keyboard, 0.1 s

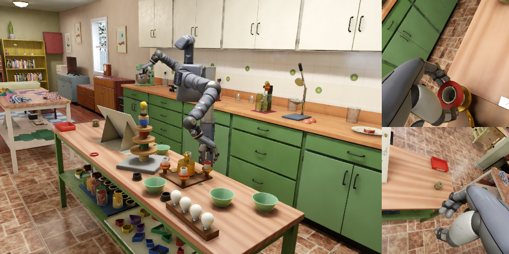R -372 221 2402, 0 100 0, -99 0 -12, 25, tips 15 27 125, 24 66 125, 6 67 125, -10 41 66, -22 39 59. L 109 556 1422, -1 100 -1, -100 -1 -3, 48, tips 15 -15 124, 24 -78 125, 6 -78 125, -10 -42 56, -22 -42 51. Base. Camera 663, 1 26 97, 100 -3 0

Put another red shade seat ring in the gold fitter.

R> x1 L> f2 x15
